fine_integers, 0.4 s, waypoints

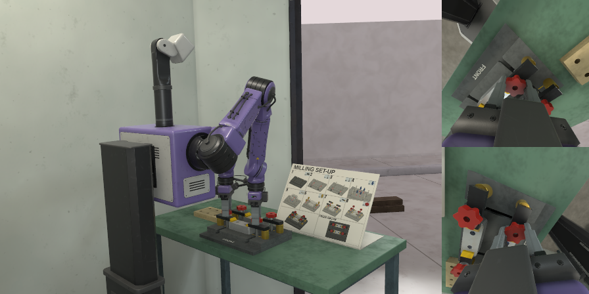R 391 -104 99, 0 1 -100, -84 -55 0, 38. L 391 65 99, 0 0 -100, 84 55 0, 39. Base. Camera -784 -1189 613, 67 73 -13, 73 -68 -4
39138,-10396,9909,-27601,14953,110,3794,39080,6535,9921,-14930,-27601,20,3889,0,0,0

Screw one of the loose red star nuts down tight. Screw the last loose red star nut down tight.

39162,-10409,9909,-27261,15545,19,5595,39028,6590,9932,-15681,-27219,-38,5603,4,1,-2
